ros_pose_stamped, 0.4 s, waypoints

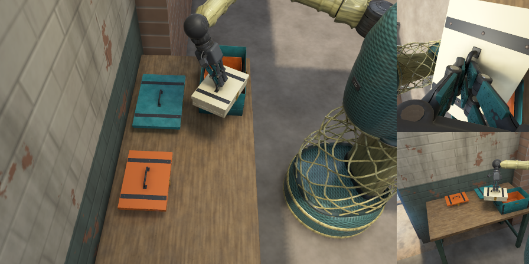R 712 -79 247, -37 28 -88, 72 -51 -47, 6. Camera 902 852 1191, -6 -59 -81, -99 11 0
pose: {position: {x: 0.7123, y: -0.0787, z: 0.2470}, orientation: {x: -0.861, y: -0.447, z: 0.105, w: 0.217}}
gripper: {position: 0.0063}

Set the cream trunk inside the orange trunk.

pose: {position: {x: 0.6781, y: -0.2349, z: 0.2455}, orientation: {x: -0.764, y: -0.597, z: 0.149, w: 0.194}}
gripper: {position: 0.0000}
